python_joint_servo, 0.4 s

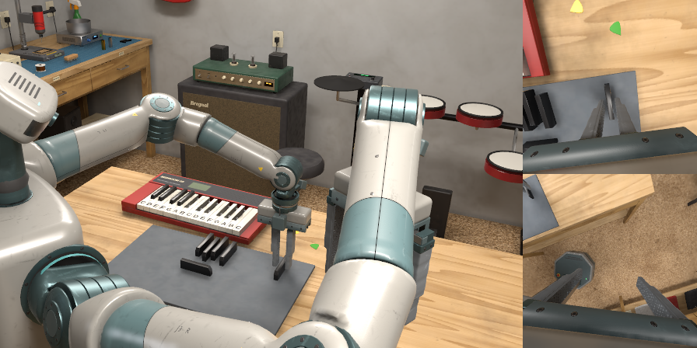R joints 165 72 -128 110 -58 115 -142, 387 -480 1272, 0 0 -100, 0 -100 0, 128. L joints 98 11 -116 73 -74 69 85, 699 44 899, 0 0 -100, 47 -88 0, 24. Torso joints 710. Base. Camera -162 -900 1776, 57 69 -44, 78 -63 2
right.servo_j([2.878, 1.251, -2.231, 1.915, -1.017, 2.013, -2.482])
right.gripper.move(0.128)
left.servo_j([1.711, 0.199, -2.026, 1.268, -1.296, 1.209, 1.481])
left.gripper.move(0.024)
torso.move(0.710)
base.move(0.000, 0.000, 0.000)

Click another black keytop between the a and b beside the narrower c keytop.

left.servo_j([1.710, 0.198, -2.026, 1.266, -1.296, 1.209, 1.481])
left.gripper.move(0.000)
